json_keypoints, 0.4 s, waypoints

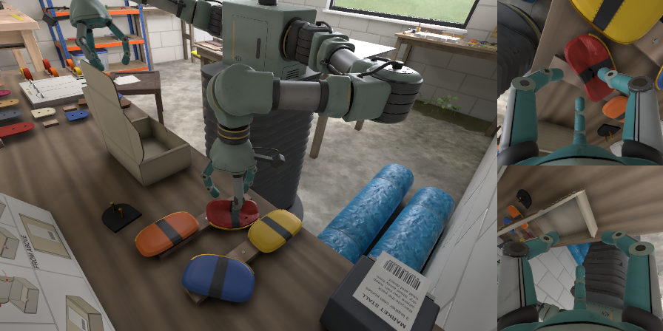R 524 -108 1030, 2 37 -93, -80 -55 -23, 73, tips 0 -44 147, 39 22 147, -39 23 147. L 479 350 844, 0 0 -100, 48 88 0, 59, tips 0 39 146, 32 -19 146, -32 -18 146. Base. Camera 768 664 1242, -59 -55 -59, -71 70 6
{"right": {"points": [522.2, -153.0, 1141.9, 561.3, -82.8, 1041.3, 486.7, -133.8, 1019.7], "thumb": [0.0, -44.3, 146.7], "index": [38.5, 22.2, 146.5], "middle": [-38.6, 22.5, 146.6]}, "left": {"points": [478.5, 349.8, 964.1, 497.9, 384.6, 844.3, 459.7, 315.5, 844.0], "thumb": [0.0, 39.0, 146.3], "index": [31.9, -18.6, 146.1], "middle": [-31.6, -18.5, 145.8]}, "base": [0.0, 0.0, 0.000]}

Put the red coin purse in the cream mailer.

{"right": {"points": [522.2, -153.1, 1141.8, 561.3, -82.8, 1041.4, 486.6, -133.8, 1019.7], "thumb": [0.0, -44.5, 146.1], "index": [38.3, 22.6, 146.2], "middle": [-38.5, 22.4, 147.2]}, "left": {"points": [478.5, 350.3, 946.6, 496.4, 382.1, 826.6, 461.2, 318.7, 826.5], "thumb": [0.0, 35.9, 146.2], "index": [28.8, -16.8, 147.1], "middle": [-29.7, -16.9, 146.9]}, "base": [0.2, 0.1, 0.000]}
